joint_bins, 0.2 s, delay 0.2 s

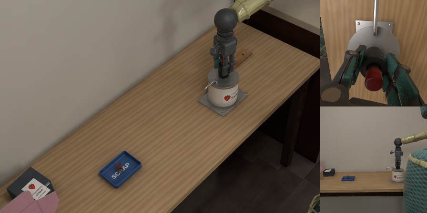R joints 131 37 54 105 120 75 -3, 713 -153 186, 0 0 -100, 83 -56 0, 40. Torso joints 504. Base. Camera 272 1220 1502, 33 -60 -73, -91 -41 -7

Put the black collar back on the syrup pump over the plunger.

137 122 115 128 136 120 204 69 128 128 128 128
